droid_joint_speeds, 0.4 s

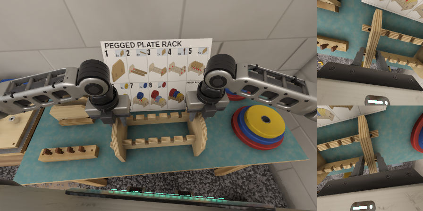R joints 57 37 -75 116 64 -96 66, 357 -115 134, 0 0 -100, 15 -99 0, 34. L joints 50 47 -70 128 63 -97 83, 316 158 136, 0 0 -100, 15 -99 0, 34. Torso joints 438. Base. Head 4 56. Camera 111 5 559, 56 4 -83, 7 -100 0

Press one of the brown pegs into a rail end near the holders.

[-0.01, 0.00, -0.02, -0.02, -0.02, 0.02, -0.01, 0.69, -0.02, 0.00, -0.01, -0.02, -0.02, 0.02, -0.02, 0.69, 0.074, 0.000, 0.000, 0.000, 0.00, 0.00]
